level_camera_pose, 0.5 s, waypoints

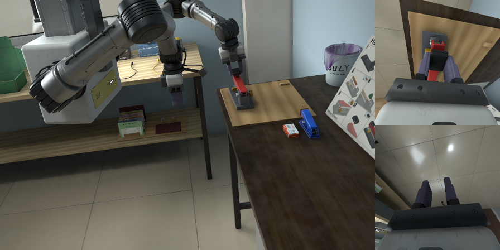R -100 543 1256, 0 100 0, 5 0 -100, 30. L 131 560 1530, 14 99 7, 99 -14 4, 31. Base. Camera 669, -6 46 89, 99 12 0
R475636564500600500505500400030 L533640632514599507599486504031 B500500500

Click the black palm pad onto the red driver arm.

L532642632520597511598479504000
